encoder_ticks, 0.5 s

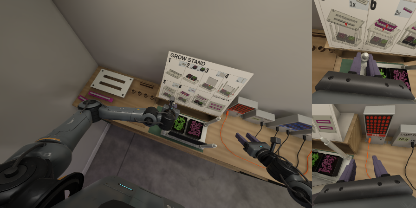R joints 73 95 -112 117 -8 -8 -103, 437 -428 205, 66 24 -71, 34 -94 0, 50. L joints 41 25 -79 110 -11 -82 -92, 482 1 194, 71 -5 -71, -7 -100 0, 21. Torso joints 768. Base. Head 20 69. Camera 213 19 853, 34 12 -93, 34 -94 0
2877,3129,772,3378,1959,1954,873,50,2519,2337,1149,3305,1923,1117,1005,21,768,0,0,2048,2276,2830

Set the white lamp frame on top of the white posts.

2877,3129,771,3377,1959,1954,872,50,2517,2338,1149,3316,1922,1107,1006,34,768,0,0,2048,2276,2830
